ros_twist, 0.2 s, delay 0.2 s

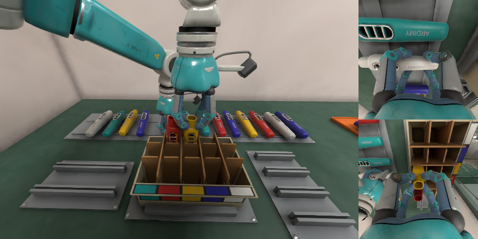R 390 -26 149, -1 0 -100, -69 72 0, 20, tips 0 -16 124, 17 0 123, 0 17 123, -16 0 123. L 532 31 22, 0 0 -100, -68 -73 0, 36, tips 0 22 122, 26 0 122, 0 -27 122, -25 0 122. Base. Head 0 34. Camera 165 0 303, 83 0 -56, 0 -100 0

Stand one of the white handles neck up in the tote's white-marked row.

right_twist: {linear: {x: 0.007, y: -0.026, z: 0.130}, angular: {x: 0.09, y: 0.18, z: -0.09}}
right_gripper: {position: 0.042}
right_thumb: {thumb_x: 0.000, thumb_y: -0.017, thumb_z: -0.003}
right_index: {index_x: 0.014, index_y: 0.000, index_z: 0.000}
right_middle: {middle_x: 0.000, middle_y: 0.021, middle_z: -0.001}
right_ring: {ring_x: -0.011, ring_y: 0.000, ring_z: 0.000}
left_twist: {linear: {x: -0.003, y: 0.046, z: 0.165}, angular: {x: -0.12, y: -0.29, z: -0.37}}
left_gripper: {position: 0.021}
left_thumb: {thumb_x: 0.000, thumb_y: 0.000, thumb_z: 0.000}
left_index: {index_x: 0.000, index_y: 0.000, index_z: 0.000}
left_middle: {middle_x: 0.000, middle_y: 0.000, middle_z: 0.000}
left_ring: {ring_x: 0.000, ring_y: 0.000, ring_z: 0.000}
cmd_vel: {linear: {x: 0.000, y: 0.000}, angular: {z: 0.00}}
head: {pan: 0.00, tilt: 0.00}
